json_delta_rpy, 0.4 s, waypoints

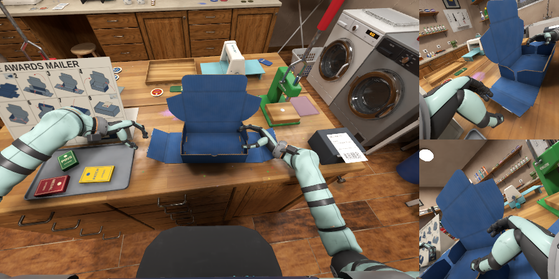R 455 -124 71, 1 99 -14, 100 0 8, 60, tips 13 3 104, 17 76 105, 4 76 105. L 438 241 73, -19 -43 -88, -90 44 -2, 38, tips 13 -14 104, 17 -65 105, 3 -64 105. Base. Head -1 49. Camera 107 1 531, 59 -1 -81, -1 -100 0

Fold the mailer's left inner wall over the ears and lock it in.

{"right": {"position": {"x": 0.3, "y": 0.3, "z": -3.5}, "rotation": {"roll": 0.1, "pitch": 0.4, "yaw": 0.1}, "grip": 0.74, "thumb": {"thumb_x": -4.1, "thumb_y": 0.4, "thumb_z": -0.3}, "index": {"index_x": 0.0, "index_y": 0.2, "index_z": 0.0}, "middle": {"middle_x": -2.7, "middle_y": 0.3, "middle_z": 0.4}}, "left": {"position": {"x": 1.3, "y": 1.0, "z": -53.6}, "rotation": {"roll": -1.3, "pitch": 1.8, "yaw": 6.1}, "thumb": {"thumb_x": 0.0, "thumb_y": 0.4, "thumb_z": 0.0}, "index": {"index_x": 0.0, "index_y": -0.9, "index_z": 0.2}, "middle": {"middle_x": 0.0, "middle_y": 0.1, "middle_z": 0.0}}, "head": {"pan": -0.1, "tilt": -0.1}}
